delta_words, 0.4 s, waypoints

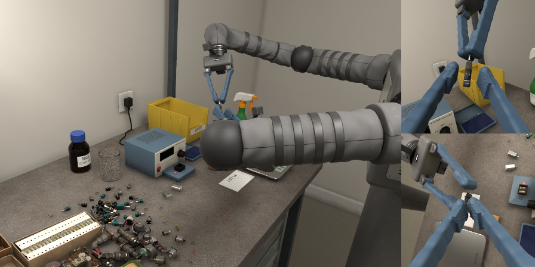R 86 369 1112, 5 76 -65, -95 25 21, 2. L 98 400 1070, -43 -15 89, 82 33 46, 30. Camera 642, 2 41 91, 100 -6 0

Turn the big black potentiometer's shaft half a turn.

R left 4 up 16 away 22 tipaway 1 cw 3 tipright 1 close 2 L right 10 down 16 near 30 tipaway 0 open 15
